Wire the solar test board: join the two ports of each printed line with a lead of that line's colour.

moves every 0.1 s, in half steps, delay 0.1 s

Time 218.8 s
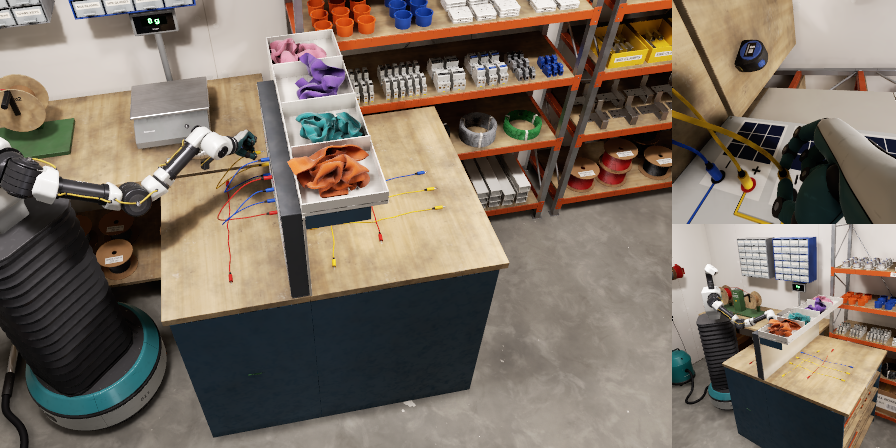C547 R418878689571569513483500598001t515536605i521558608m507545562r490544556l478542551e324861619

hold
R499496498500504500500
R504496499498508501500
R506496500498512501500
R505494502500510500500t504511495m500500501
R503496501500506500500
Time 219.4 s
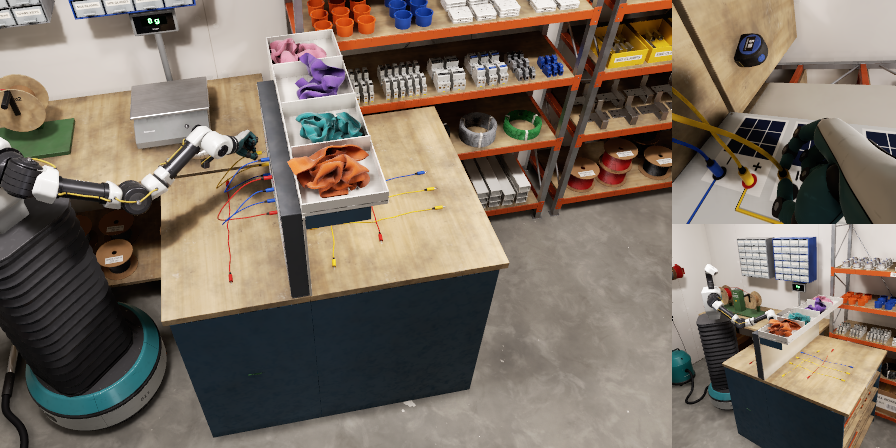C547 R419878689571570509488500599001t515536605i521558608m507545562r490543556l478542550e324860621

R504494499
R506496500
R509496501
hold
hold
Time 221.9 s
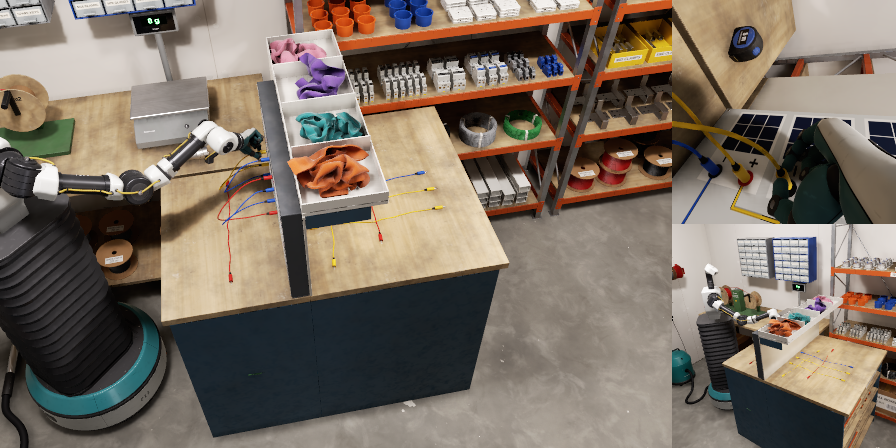C547 R423878690568573507490500599002t519535607i519558607m507545563r490543556l478542550e326854625

R501498497t502521487i504482488
R499498498501500497500t500508496i501493497
R495500498502498482500t500499500i500501500
R492500496503496467500t500497500i500503500
R488500496506496459500t500494500i499505500
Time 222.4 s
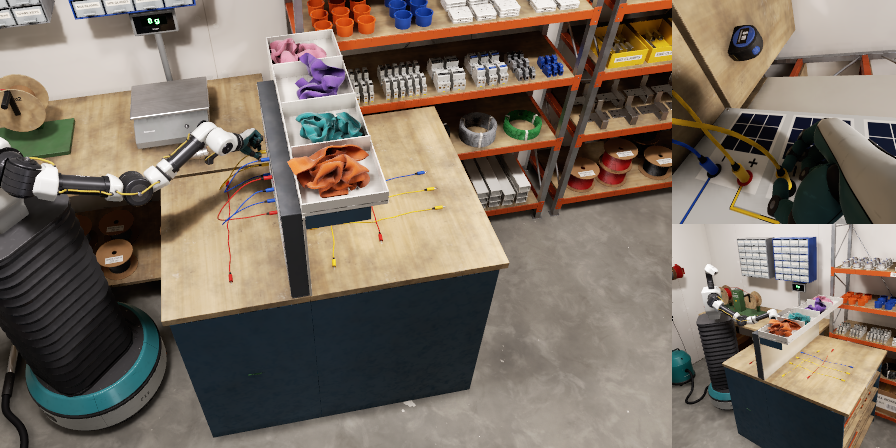C547 R423878690569572507489500599002t519534607i518558607m507545563r490543556l478542550e325856624

R484500497508496457500t500494501i499506500m500499505r500498503l501499504
R483500500506494457500t499497500m500499506r500499503l500499503
R485500499506494457500t499500499i500502500m500500506r500498506l501498506
R487500498506496457500m500500506r500499503l500499503
R487502498506496459500m500499505r500497504
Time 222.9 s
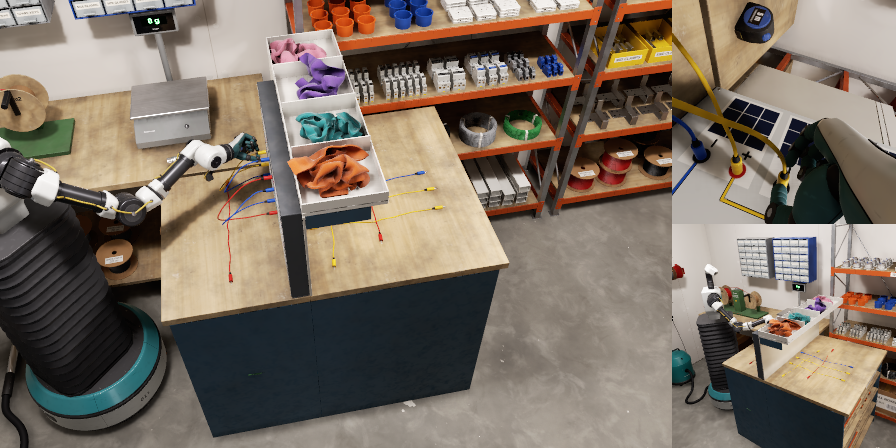C547 R421878690591539514485500599011t518529607i518565608m507544569r490542559l478540554e318870615

R491498499503496473500r500498503l500500502
Rr500499503
Rm499500501
Rr500501502l501500502
hold
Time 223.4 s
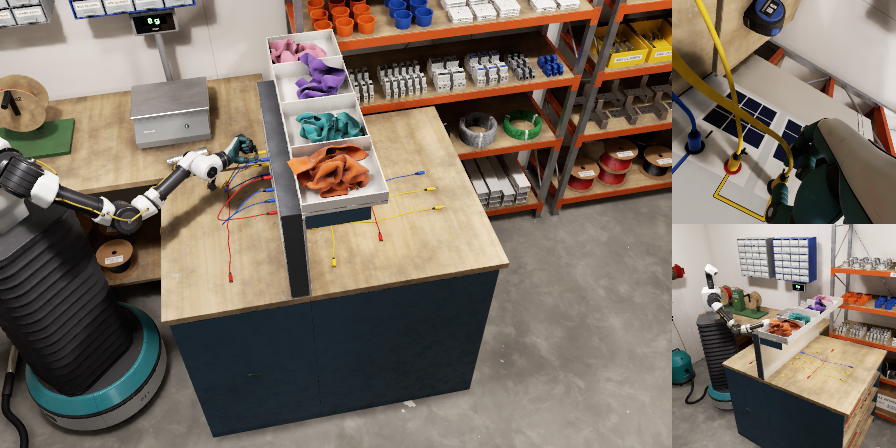C547 R420878690596521517483500598010t518529606i518565608m506543574r490540565l478539558e314874612

R496496499
Rt499505500i500495500
R496496501
Rt500504500
Rt500502500i500495500
R496496499i500495500
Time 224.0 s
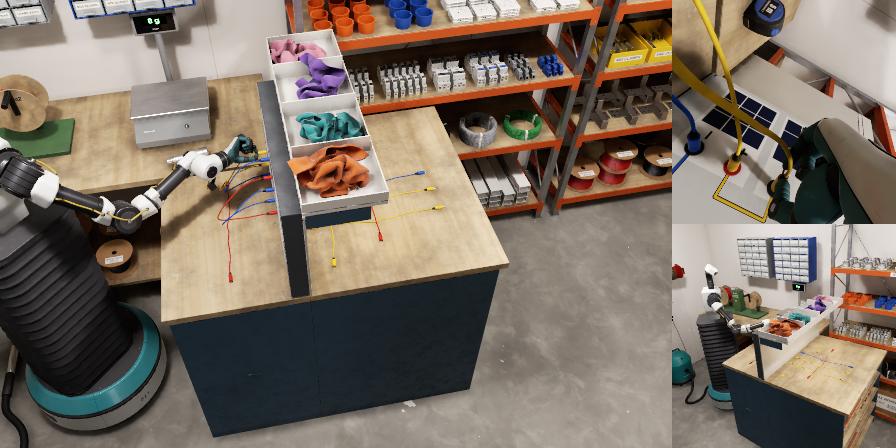C547 R420878690596521517483500598003t517534606i518561608m506543574r490540566l479539559e314874612

Rt500496500i501495500
Ri501495500
Ri501495500
Rt500501500i500499499
R497492499t501506498i501496497m500500499r500500499l500500499
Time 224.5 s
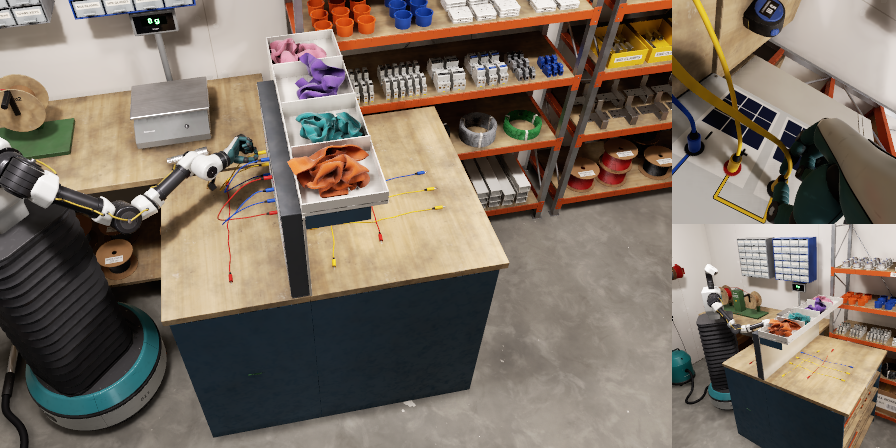C547 R420878690596521517483500598003t517531606i519554608m506543574r490540566l479539559e314874612

R502492499t501511496i501493495m501500497r500500497l500500497
R508492499t502513494i502490493l501500497
R515494499i502489494m500500497r500500497
R521494499t501512494m500500497r500500497l501501498
R525496499m500500497l500500498
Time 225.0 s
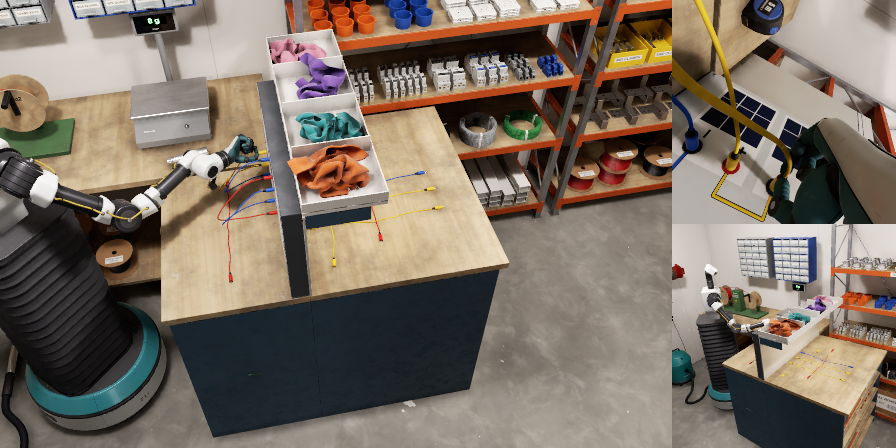C547 R421877690596521517482500598000t518534606i519554607m506543570r490540563l479539556e315873613

R526498501m500500497r500500497l500500498
R530500500m500500497r500500497l500500498
R536500500
R539500501m500500497r500501497l500501498
hold
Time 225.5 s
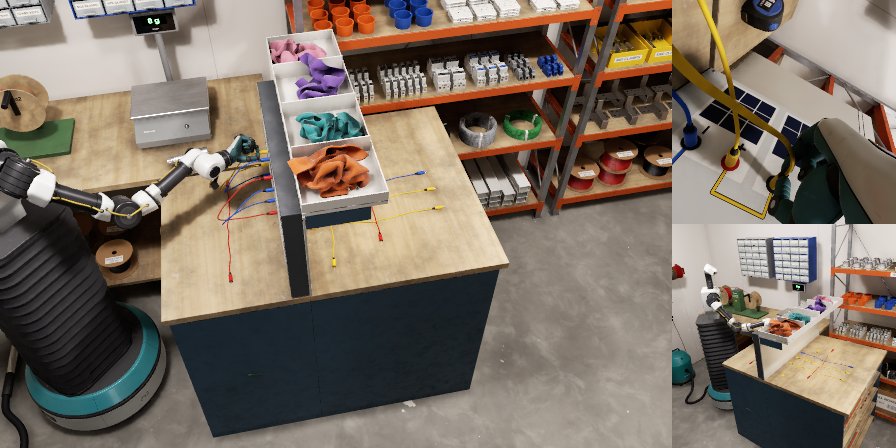C547 R422877690596521517482500598000t519535603i519556606m507543566r490540559l479540553e316871614

hold
Rt500511497m500501498r500501499l500501499
hold
Rt500510497i502487496m500501499
R525500499t500505499i501493499
R508500499t500499500i500499500m500499501r500499500l500499501
R500500500t499497501i499502500
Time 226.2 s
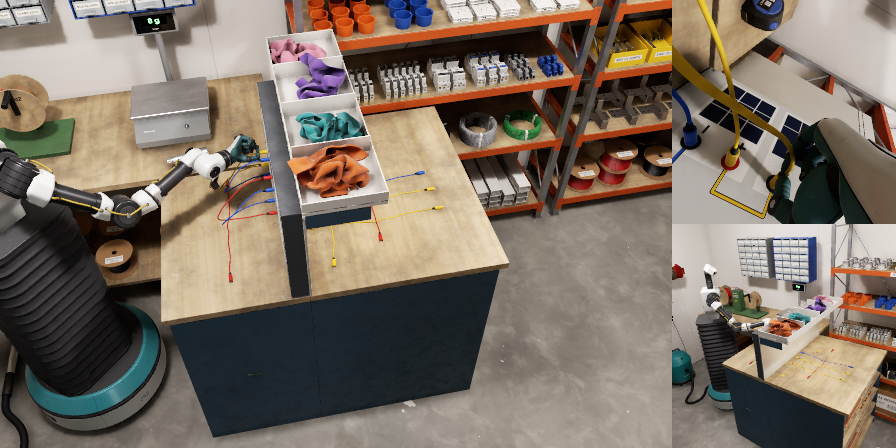C547 R422876690596521517482500598000t519536603i520556605m507544563r490541556l478542551e317871615

Rt500496500i499503500
R497492497499500503500
R490482495496500508500
R478456493494500517500t500500501i499502502
R461430486491500529500i500503501m500500503r500500502l501500501
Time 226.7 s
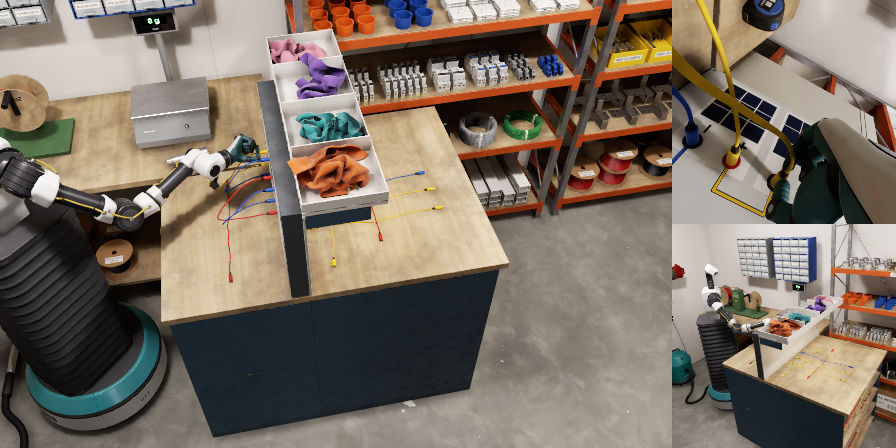C547 R422876689596524517483501598004t519532603i519558605m507543564r490541557l478541552e316872613

R452410475490498536500t499500502i499504502m500500506r500499503l501499504
R448404463489496540500t499499502m500500506r500500507l501499503
R449410442489494546500t499498502m500500506
R452426420489490551500i500501500m500500505r500500504l500500502
R461458404489488553500r500500502
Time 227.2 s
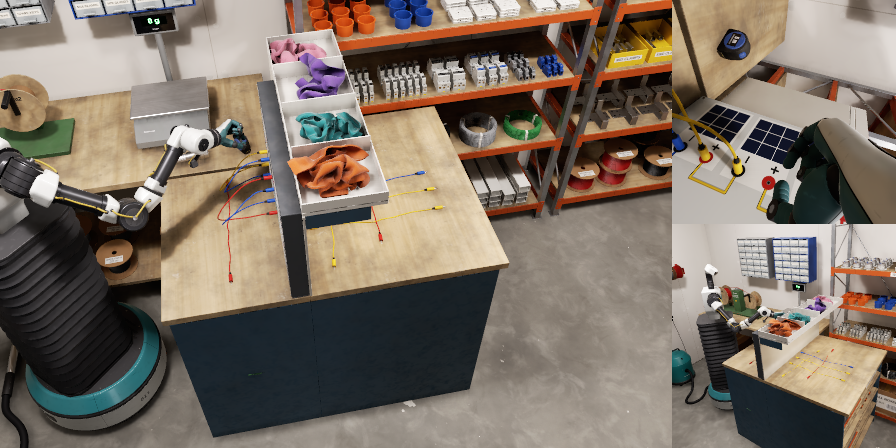C547 R411857682583554516479503598006t518532606i518563608m507543570r490540563l479540555e324865606

R474496399492488548500r500500502
R482532398495486544500l500500502
R487554399498486541500
R489570400501486538500
R488580402502484535500l500500501
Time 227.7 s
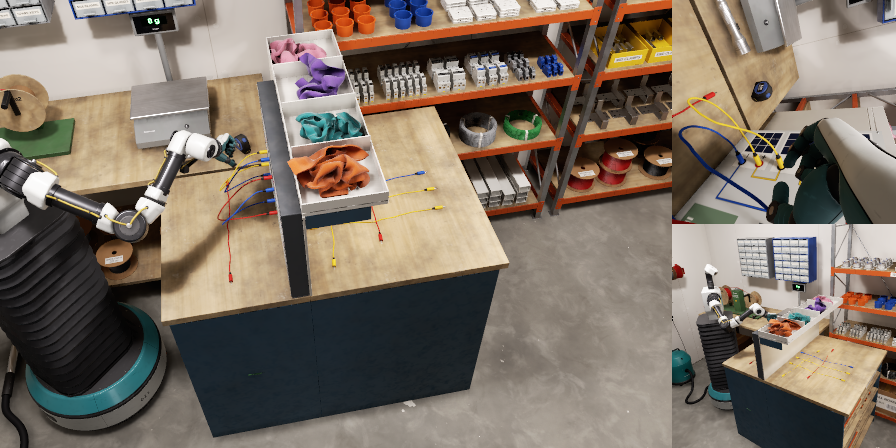C547 R403860656553583519467500594007t518531606i518563607m507543574r490540566l478540558e334846574

R483582406503482533500
R477584408505482532500l501499501
R465578410509478535500
R453566417512472538500
R457542439512472534500
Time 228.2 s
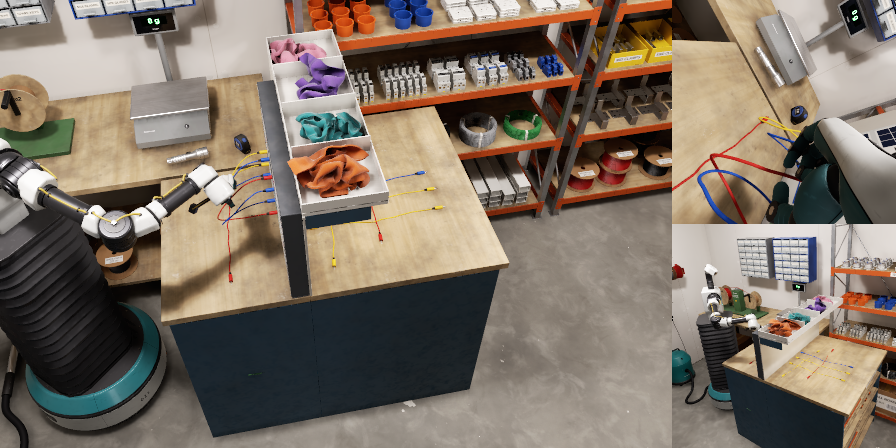C547 R398882632522593528454484588008t518531606i518563607m507543574r490540566l479539559e333831558

R470516470511478524500
R483500494507486514500
hold
hold
hold
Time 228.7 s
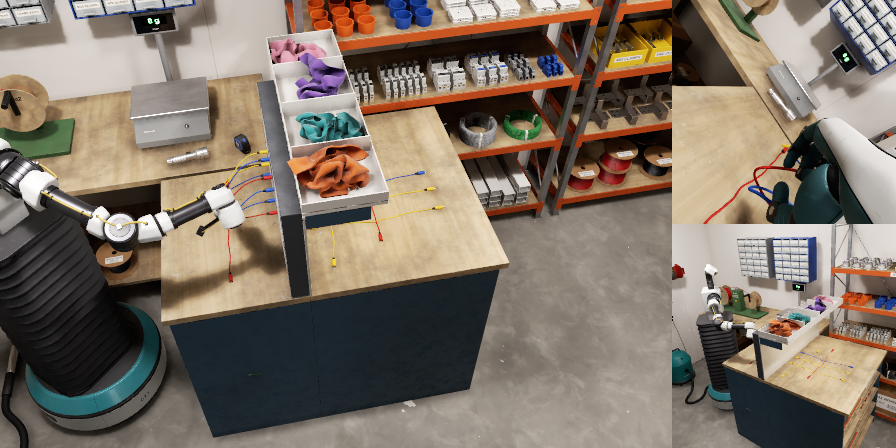C547 R391888624499593538445468577008t518531606i518563607m507543574r490540566l479539559e333838563

hold
hold
R496496501
hold
R494496502
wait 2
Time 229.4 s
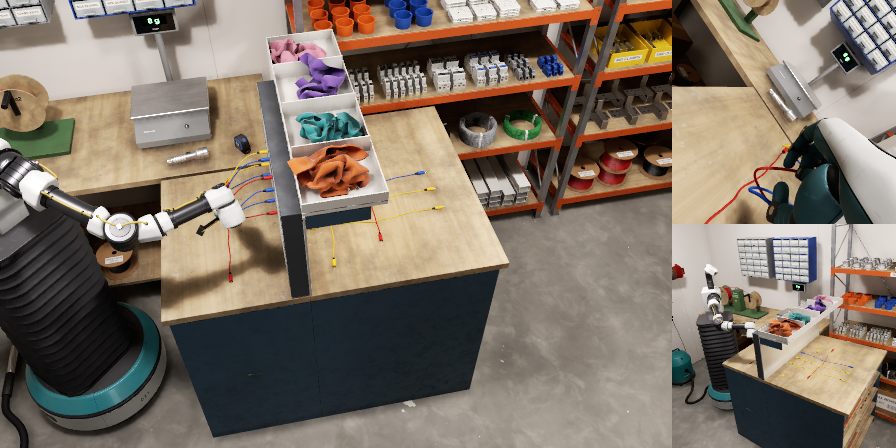C547 R391888624499593537445468577008t518531606i518563607m507543574r490540566l479539559e333838563

hold
B499499500
B498497499
B497495497
R497496499 B496492495
B494489494
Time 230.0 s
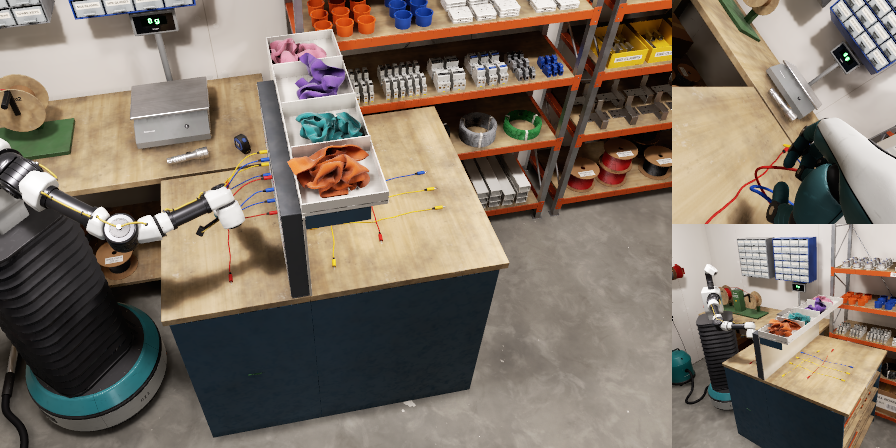C547 R391888623499593537446468578008t518531606i518563607m507543574r490540566l479539559e334838562

B492486493
B490483491
B489481490
B488478489
B487476487
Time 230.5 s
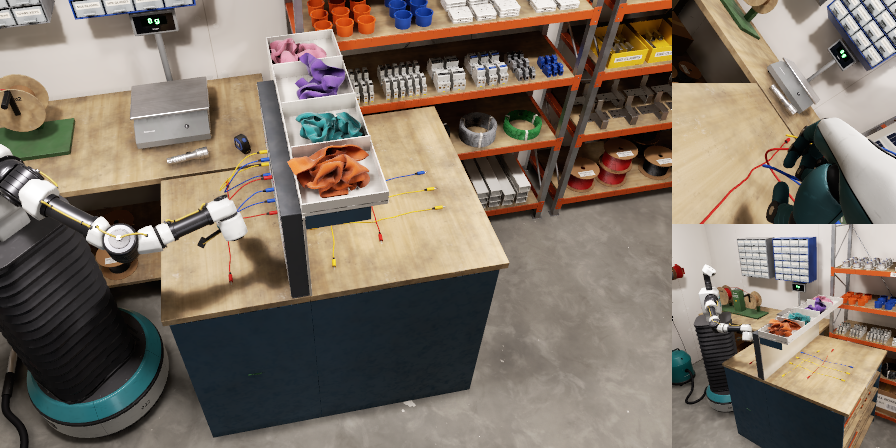C547 R395888612500593537448468579008t518531606i518563607m507543574r490540566l479539559e336839551

B485474486
B484473485
B483471484
B482468483
B480467483
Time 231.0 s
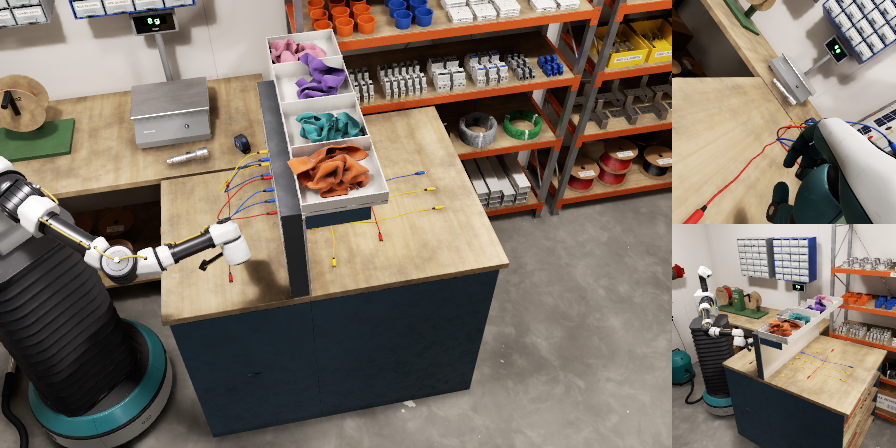C547 R402888586502593537452468582008t518531606i518563607m507543574r490540566l479539559e339839530

B479465482
B479465481
B479463480
B479463480
B478462480
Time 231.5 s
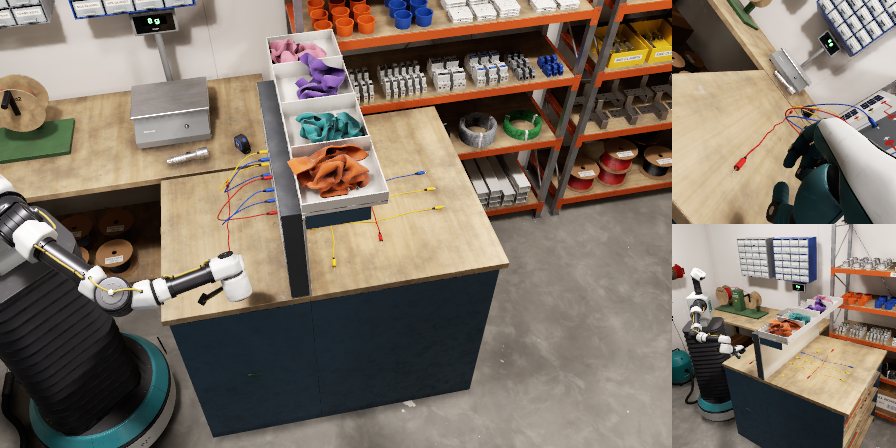C547 R408888555505593537458468585008t518531606i518563607m507543574r490540566l479539559e342839503

B478462480
B478462480
B478461479
B477461479
B478463480
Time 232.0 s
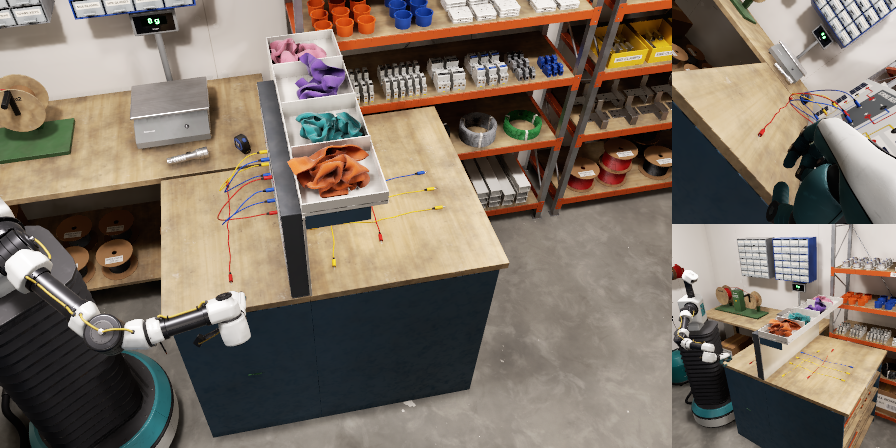C547 R412888520508593537464468588008t518531606i518563607m507543574r490540566l479539559e343838473

B478463481
B479464481
B480465481
B481467482
B481467483
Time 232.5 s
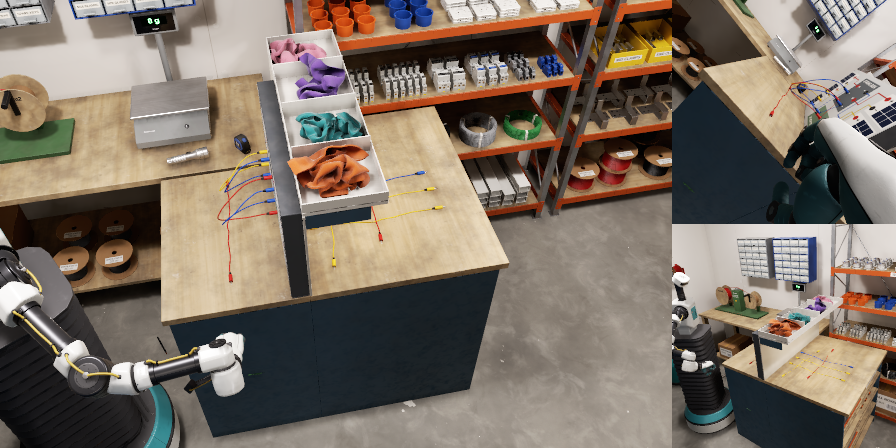C547 R414888486510593536471468590008t518531606i518563607m507543574r490540566l479539559e341838445

B482469484
B483471484
B484473485
B485474486
B487477488
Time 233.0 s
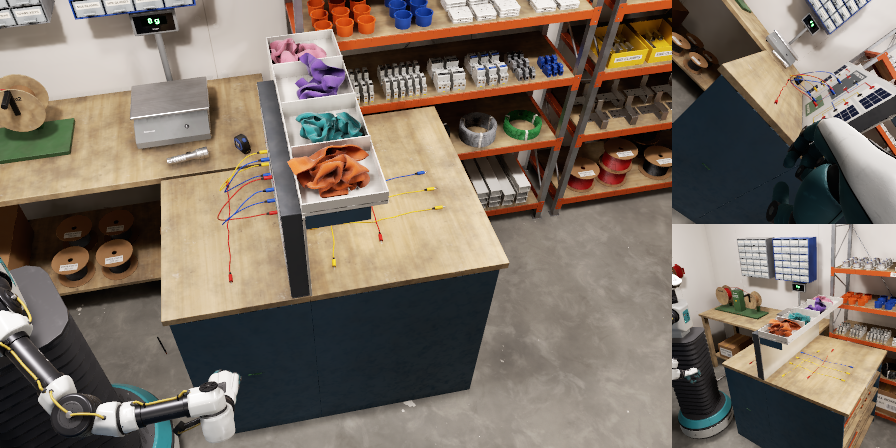C547 R413888458512593535476468592008t518531606i518563607m507543574r490540566l479539559e338838421

B489480489
B490482491
B491484492
B493487493
B494490494
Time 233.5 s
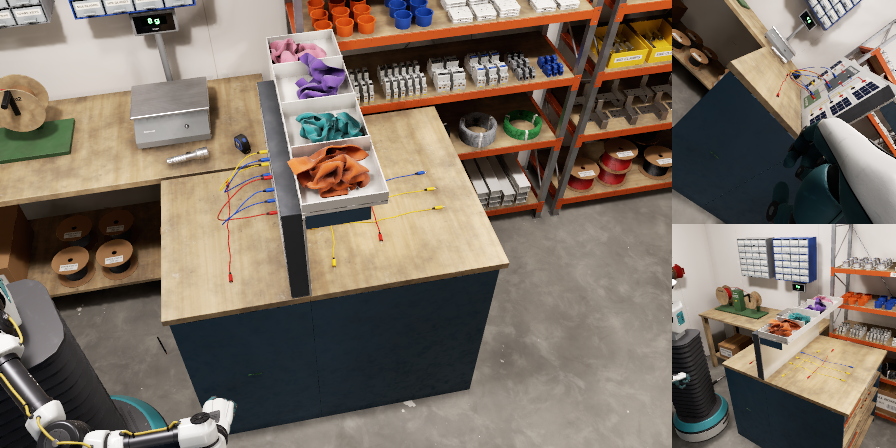C547 R412888440514593535480468593008t518531606i518563607m507543574r490540566l479539559e336838406

B496493496
B498496498
hold
B500498501
B500496503
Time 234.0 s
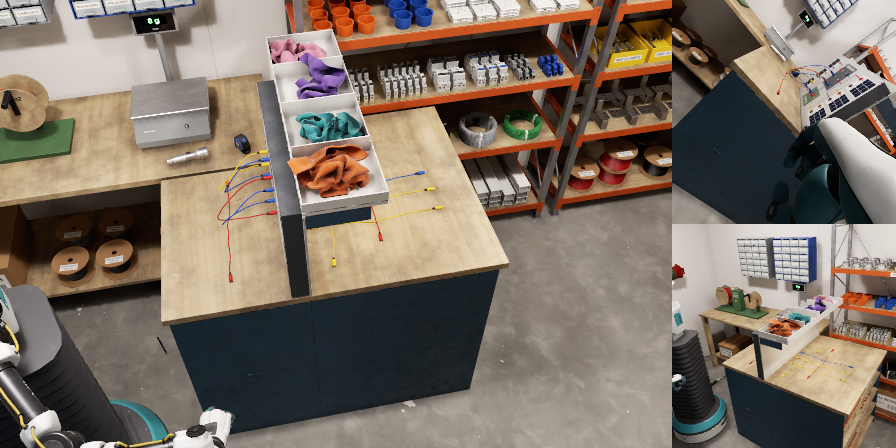C547 R412888434514593535481468593008t518531606i518563607m507543574r490540566l479539559e335838401

B501494506
B501491508
B501488510
B502486512
B503484514
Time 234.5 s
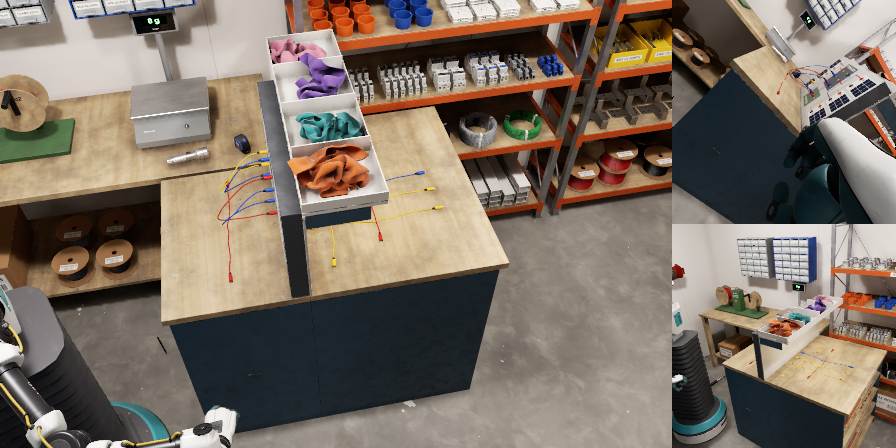C547 R415888435513593535479468592008t518531606i518563607m507543574r490540566l479539559e339839400

B503481516
B503479518
B503477520
B504474523
B504472524
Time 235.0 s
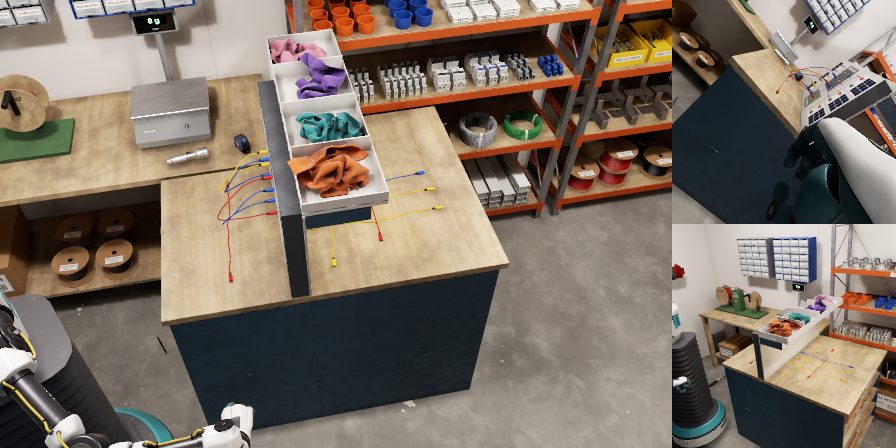C547 R426888437511593536473468591008t518531606i518563607m507543574r490540566l479539559e352839398

B504470526
B505468528
B506465530
B506463532
B506462533
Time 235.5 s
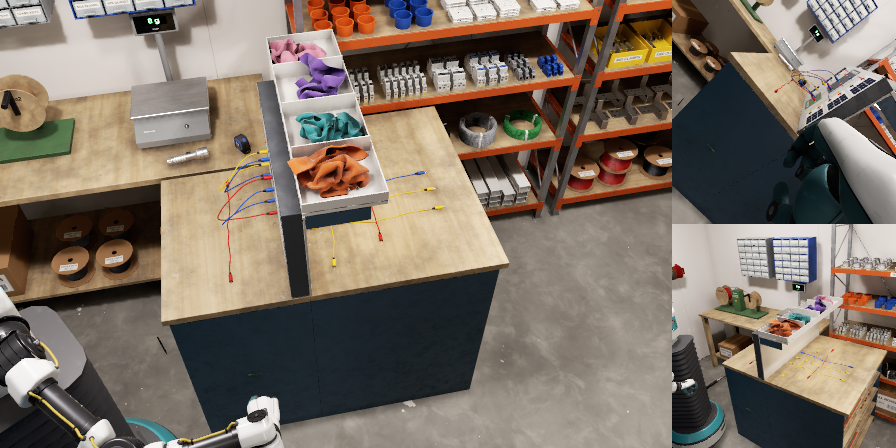C547 R441887442508593537464468588008t518531606i518563607m507543574r490540566l479539559e372839396

B506460534
B506458536
B507456538
B508455540
B508453541
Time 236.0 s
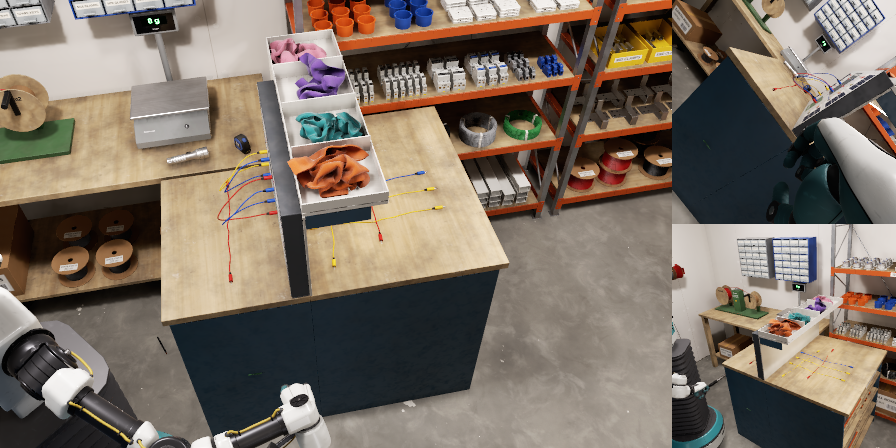C547 R461888451503593537453468583008t518531606i518563607m507543574r490540566l479539559e399839396

B508452541
B508450542
B508450543
B508449545
B509448546
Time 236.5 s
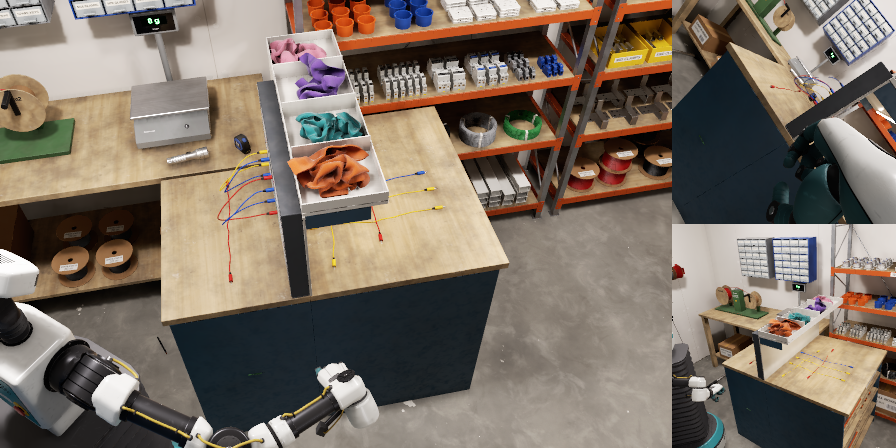C547 R484888464497593537441468574008t518531606i518563607m507543574r490540566l479539559e430839400

B509446547
B509446546
B509445547
B510445548
B510445548
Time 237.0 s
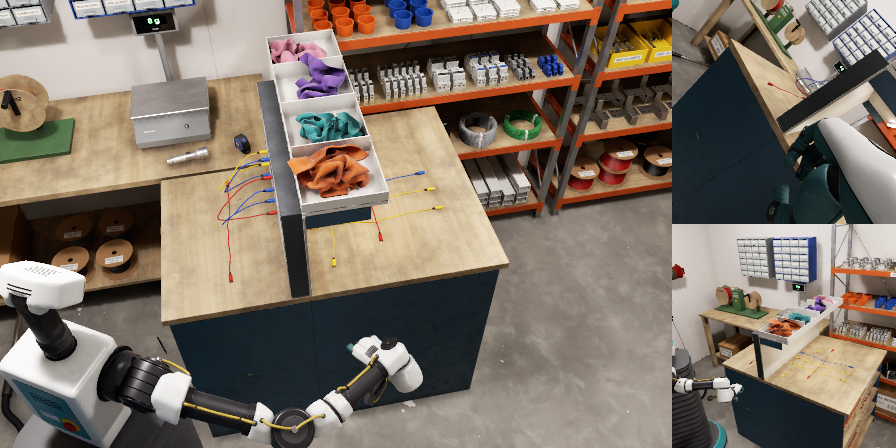C547 R506888483491593536429468563008t518531606i518563607m507543574r490540566l479539559e464838411

B510444549
B510444549
B509444548
B509444548
B510444549
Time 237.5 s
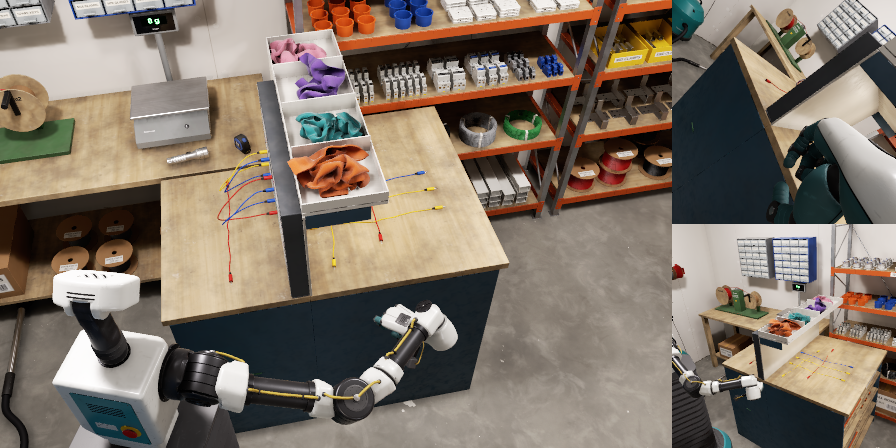C547 R525888507485593534419468550008t518531606i518563607m507543574r490540566l479539559e496838428

B510444549
B509444548
B509445548
B510445548
B509446546
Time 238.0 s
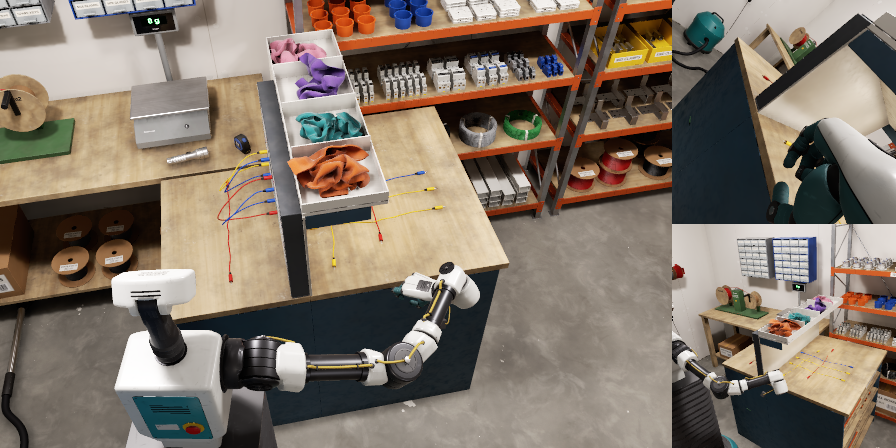C547 R540888533479593531412468535008t518531606i518563607m507543574r490540566l479539559e525838451

B509446546
B509449545
B509449545
B508451543
B508451542
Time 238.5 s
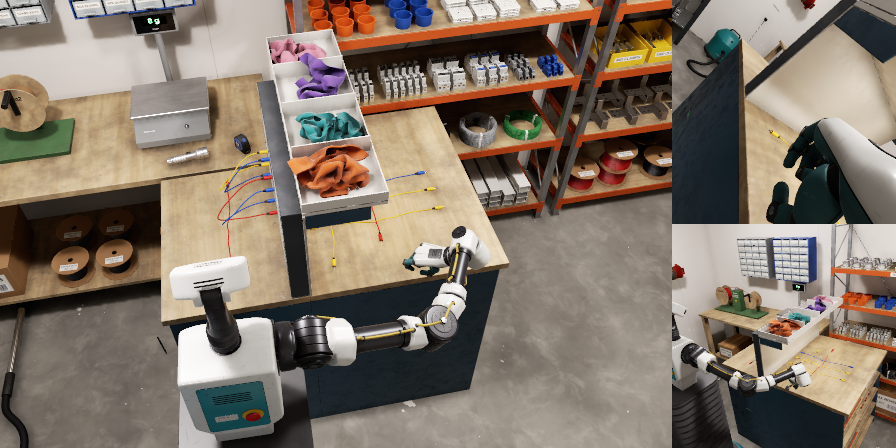C547 R549888560474593527407468519008t518531606i518563607m507543574r490540566l479539559e548838477

B508453541
B507455539
B507456538
B507457537
B507459536
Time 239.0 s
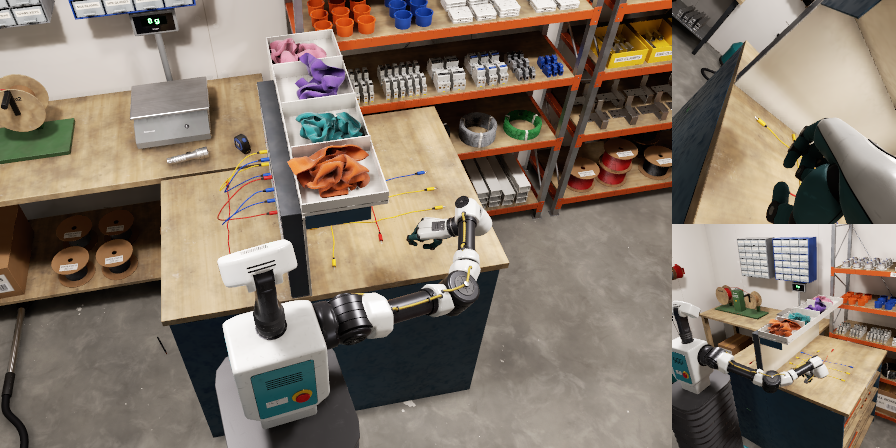C547 R553888585470593523405468506008t518531606i518563607m507543574r490540566l479539559e565838502

B506461533
B506462532
B505465530
B505468529
B505469527
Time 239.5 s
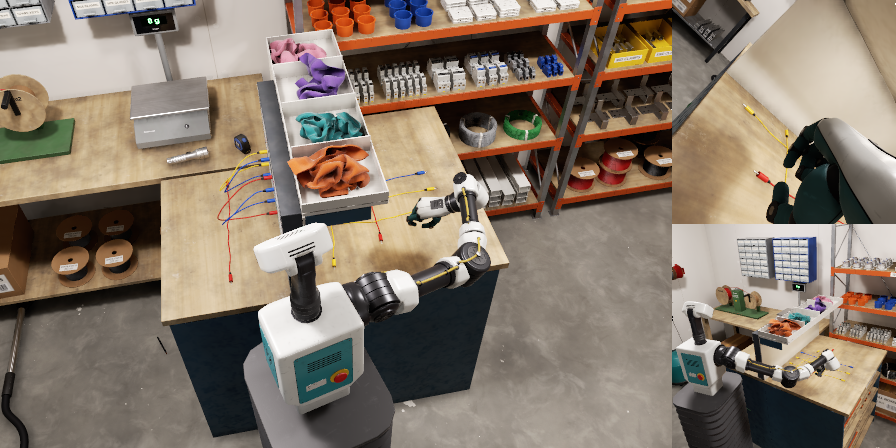C547 R554888605468593519405468495008t518531606i518563607m507543574r490540566l479539559e576838525

B504471525
B504473523
B504476521
B503478519
B502481517
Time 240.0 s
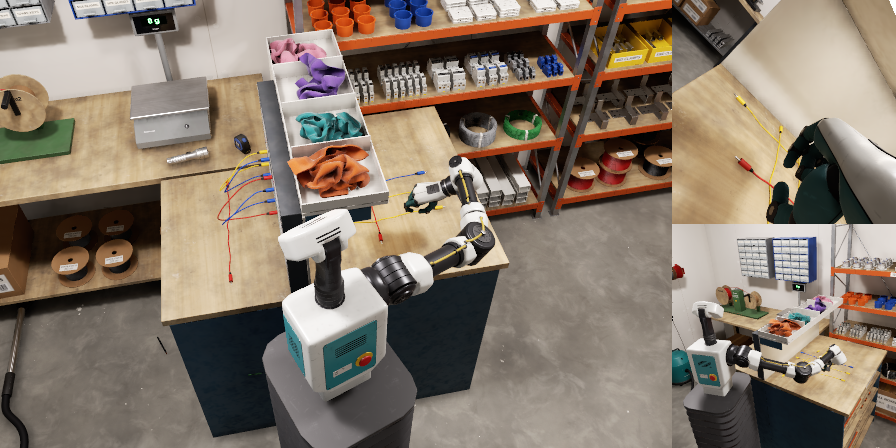C547 R553888622466593516406468485008t518531606i518563607m507543574r490540566l479539559e582838543

B502483515
B502485513
B502487510
B502490508
B501493506
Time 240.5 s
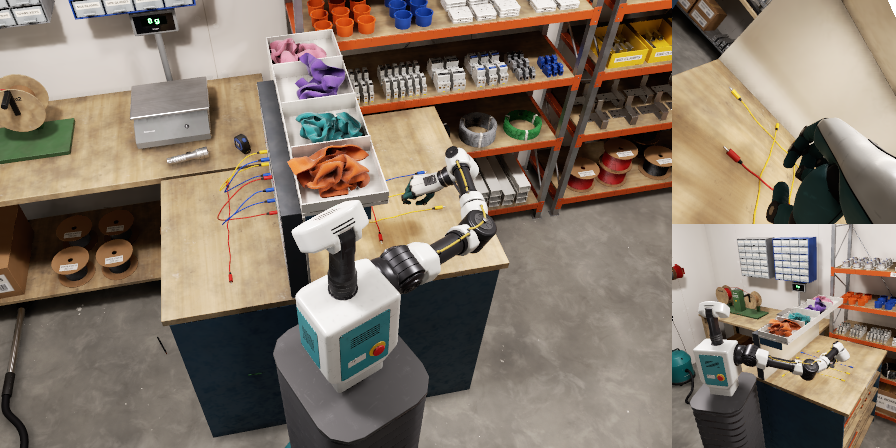C547 R552888630465593514407468481008t518531606i518563607m507543574r490540566l479539559e585838553

B500496504
hold
hold
hold
hold
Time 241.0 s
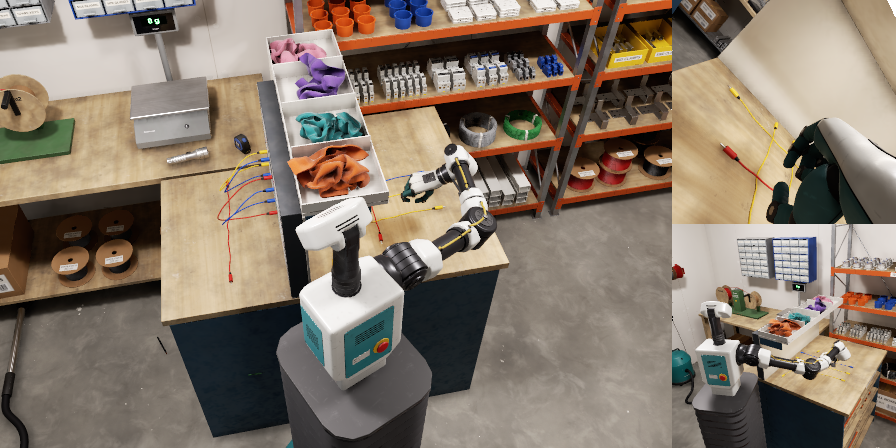C547 R551888632465593514407468479008t518531606i518563607m507543574r490540566l479539559e586838556

hold
R502502499496504495500
R508506499491510488500
R526518501487520481500
R542526504485526476500
